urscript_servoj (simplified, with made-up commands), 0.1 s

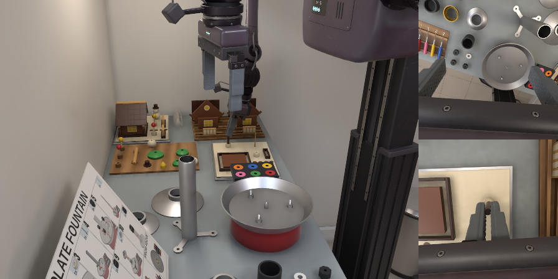R joints 22 89 -98 120 2 -35 104, 211 -376 73, 26 -8 -96, -27 -96 0, 6. L joints 130 34 -123 106 -73 29 156, 473 170 427, 0 0 -100, 0 -100 0, 110. Torso joints 867. Base. Camera 741 804 665, -32 -84 -43, -93 36 0
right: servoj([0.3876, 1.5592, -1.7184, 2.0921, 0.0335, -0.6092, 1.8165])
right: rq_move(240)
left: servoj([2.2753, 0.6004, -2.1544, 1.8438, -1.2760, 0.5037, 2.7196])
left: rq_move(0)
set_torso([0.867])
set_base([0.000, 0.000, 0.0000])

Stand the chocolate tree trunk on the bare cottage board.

right: servoj([0.3847, 1.5580, -1.7207, 2.0851, 0.0437, -0.5953, 1.8140])
right: rq_move(210)
left: servoj([2.2752, 0.5991, -2.1542, 1.8423, -1.2764, 0.5046, 2.7193])
set_base([0.000, 0.000, -0.0001])
